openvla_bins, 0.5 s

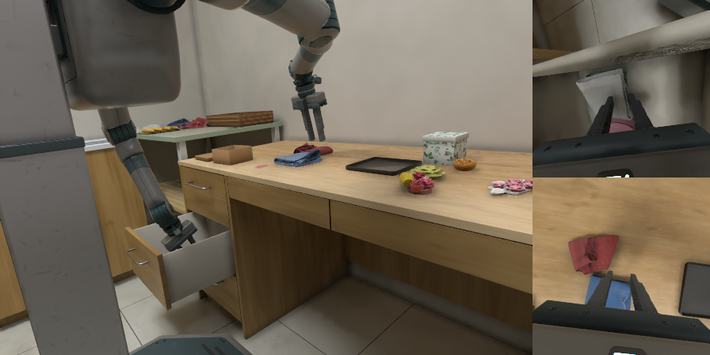R 192 -151 1203, 27 89 37, 62 12 -77, 40. L -276 335 1280, 40 80 45, -67 59 -45, 36. Base. Camera 962, -9 -97 -23

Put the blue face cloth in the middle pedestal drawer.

128 128 128 128 128 128 81 114 88 109 126 128 130 78 128 128 128
